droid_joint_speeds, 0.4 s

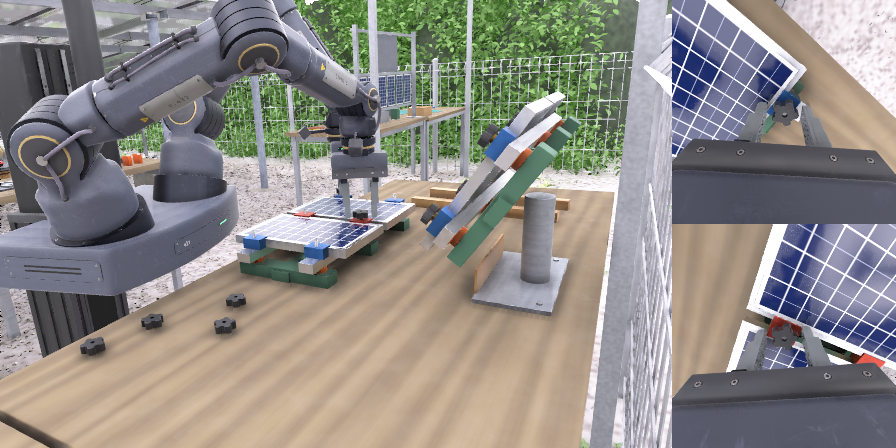R joints -19 72 38 74 -57 69 -32, 456 137 90, 0 0 -100, -97 -24 0, 44. L joints 3 24 -22 118 -18 32 9, 366 343 91, 0 0 -100, -30 95 0, 43. Torso joints 579. Base. Camera 671 -834 362, -26 92 -29, 97 25 -5

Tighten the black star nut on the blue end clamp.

[0.12, 0.11, 0.26, -0.01, -0.24, 0.15, -2.01, 0.60, -0.44, 0.11, -0.57, 0.00, 0.53, -0.06, 1.61, 0.61, 0.001, 0.000, 0.000, 0.000]
